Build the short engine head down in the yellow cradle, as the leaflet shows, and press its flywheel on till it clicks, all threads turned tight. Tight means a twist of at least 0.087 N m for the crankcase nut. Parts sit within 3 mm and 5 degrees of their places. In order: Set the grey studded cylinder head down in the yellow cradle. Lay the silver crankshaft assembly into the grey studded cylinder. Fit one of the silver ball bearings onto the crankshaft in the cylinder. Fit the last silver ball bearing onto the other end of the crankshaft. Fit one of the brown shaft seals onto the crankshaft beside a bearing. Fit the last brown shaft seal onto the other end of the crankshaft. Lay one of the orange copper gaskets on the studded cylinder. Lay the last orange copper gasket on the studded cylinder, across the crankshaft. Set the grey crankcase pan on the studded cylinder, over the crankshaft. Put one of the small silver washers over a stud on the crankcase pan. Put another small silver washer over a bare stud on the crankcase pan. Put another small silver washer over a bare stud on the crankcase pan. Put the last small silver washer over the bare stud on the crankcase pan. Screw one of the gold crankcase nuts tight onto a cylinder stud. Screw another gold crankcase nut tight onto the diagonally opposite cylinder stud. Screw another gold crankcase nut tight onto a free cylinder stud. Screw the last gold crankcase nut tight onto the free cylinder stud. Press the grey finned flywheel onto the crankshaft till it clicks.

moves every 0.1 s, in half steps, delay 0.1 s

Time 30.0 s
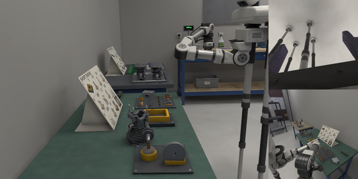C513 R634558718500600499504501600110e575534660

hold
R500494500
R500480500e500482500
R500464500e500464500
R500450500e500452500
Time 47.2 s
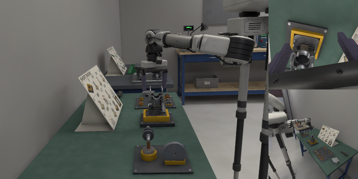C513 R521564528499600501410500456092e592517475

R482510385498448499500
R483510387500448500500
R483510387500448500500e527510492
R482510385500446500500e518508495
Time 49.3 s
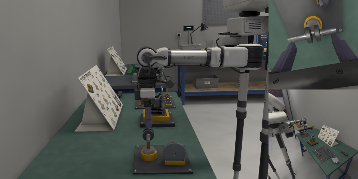C513 R511579462500600500496500400066e600524472

R496536502
R500528500
hold
R500504500
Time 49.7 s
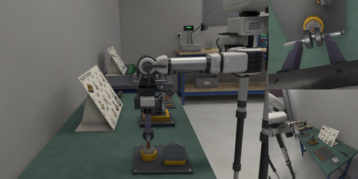C513 R510586462499600500496500400045e600528472

hold
R500500500500500500460
R500500500500500500460
R500500500500500500460
hold
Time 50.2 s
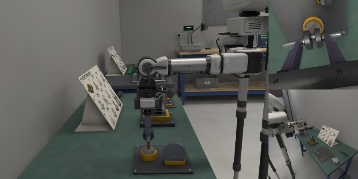C513 R510586462499600500496500400041e600528472

R500500500500500500466
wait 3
R500488500
R502472501
R501442503
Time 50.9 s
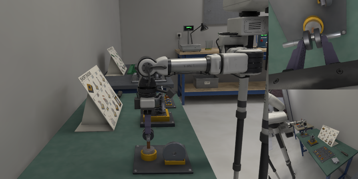C513 R510585462499600501496500400032e600527472

R504420512
R507418543
R511430576
R516444596
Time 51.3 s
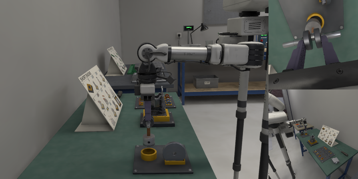C513 R511571468499600500496500400032e602519472

R518452602
R518454605
R518454605
R519454607e493476507
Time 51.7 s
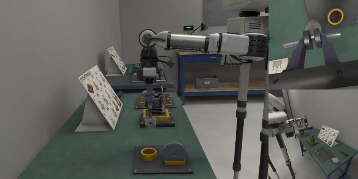C513 R514563485499600500496500400032e603514473

R519456607
R517456606
R518454605
R518454605
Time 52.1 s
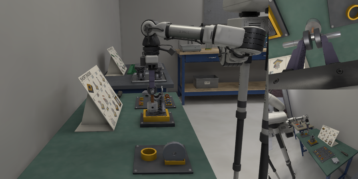C513 R517554506499600500496500400032e601509474

R517454606
R517454606
R517456606
R519462607499500502500
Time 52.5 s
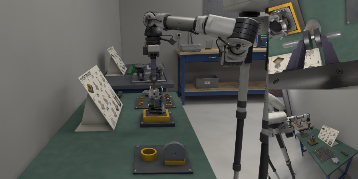C513 R521545528499600500496500400032e595501478

R519470607
R518484605
R514492592e446494526
R509502564e451516515
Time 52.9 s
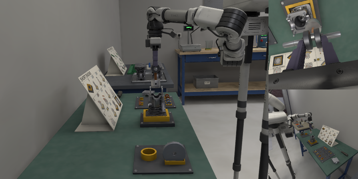C513 R524539549499600499496499400032e587493485

R505508535e465526505
R503506514
hold
hold
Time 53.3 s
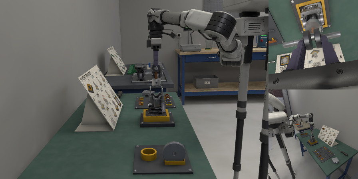C513 R526541558499600499496499400032e579497487

hold
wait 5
R498508499502500501500
R498520499
R500540500503500499500
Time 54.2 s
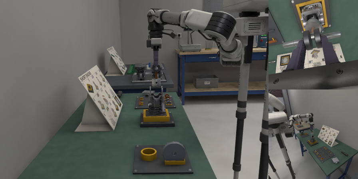C513 R526541558498600500496499400032e579497487

R500552500
R501556498
R500548500
R502534501
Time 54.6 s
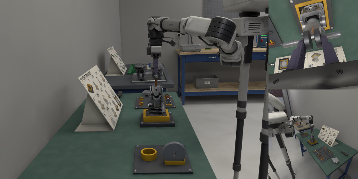C513 R526551558499600501496501400032e579502485

R500522500
R501514498
R500510500
R500506500
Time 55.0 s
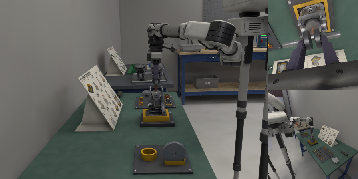C513 R526557558499600501496501400032e578504484

R500502500
hold
hold
R500510500
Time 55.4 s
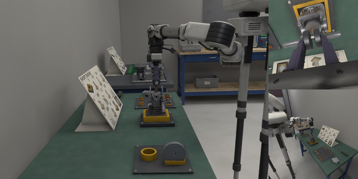C513 R526558558499600501496501400032e578505484

R500526500
R500544500
R500554500
R500558500
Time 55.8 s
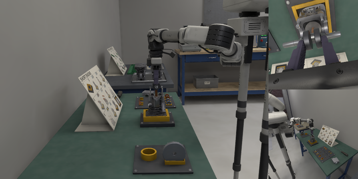C513 R526565558499600501496501400032e578507484

R500552500
R500536500
R501520498
hold
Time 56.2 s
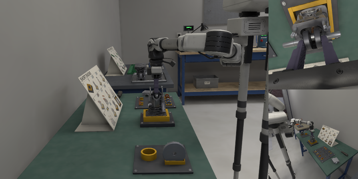C513 R526575558499600501496501400032e576511483

hold
R500502500
hold
hold
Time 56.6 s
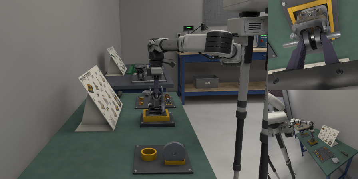C513 R526575558499600501496501400032e577512483

R500504500500500500511
hold
hold
hold
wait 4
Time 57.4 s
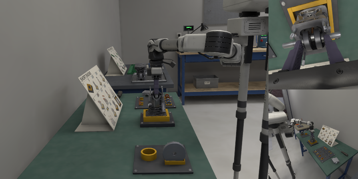C513 R525575558499600501496501400043e576512483

R500494500
R502484501
R502464501500502500500
R502440504500504500500
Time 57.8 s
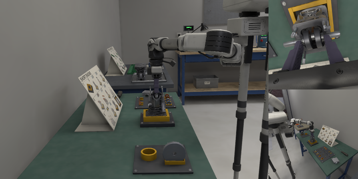C513 R526573558499600501496501400043e577511483

R511438527500520500500e489478512
R526462564499548502500e460492526
R537494591497568501500
R540516600498574499500
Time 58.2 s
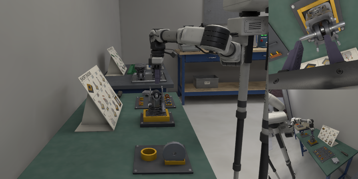C513 R529564567498600501474500403043e574507485

R538532596498572499500
R537548591500568500500
R535558587500564500500
R533562586501564498500
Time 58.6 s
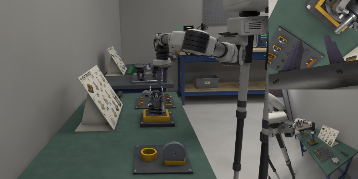C513 R537571586499600500431499427043e559510496

R533562586498564499500
R534562584500562500500
R534562584500562500500e440540585
R534560584500562500500e444544588
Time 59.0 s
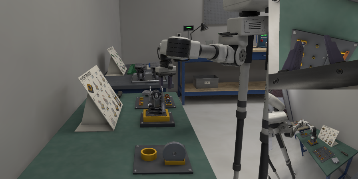C513 R543584603499600500407499464043e545516511

R530562576500558500500e454540585
R524564560500546500500
R514558539501530498500
R508544520503514499500
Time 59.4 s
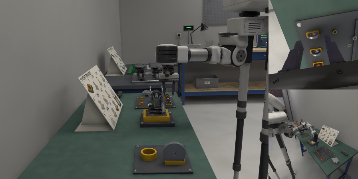C513 R549598618500600500400500503043e534526530

R501526506502504501500
hold
hold
hold
